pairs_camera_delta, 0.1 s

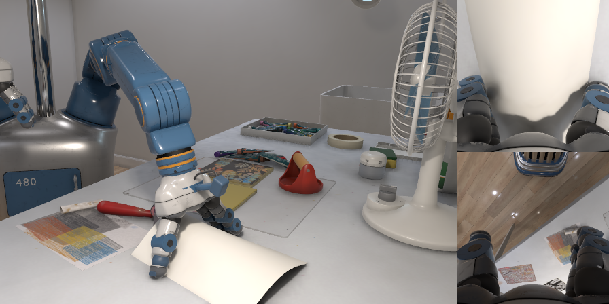R -439 -63 708, -4 96 27, 95 -5 31, 115, tips 0 -72 116, 15 70 117, -15 70 117. L -47 142 609, 24 96 11, -60 24 -76, 115, tips 0 82 109, 15 -77 114, -14 -81 112. Camera 320, 4 -96 -27

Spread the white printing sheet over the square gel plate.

R: position x=+0 y=+0 z=+0 | L: position x=+0 y=-1 z=+1 rotation rx=+0.5 ry=+0.0 rz=-0.2 thumb thumb_x=+0 thumb_y=-12 thumb_z=+8 index index_x=+0 index_y=+8 index_z=+4 middle middle_x=-1 middle_y=-10 middle_z=-9
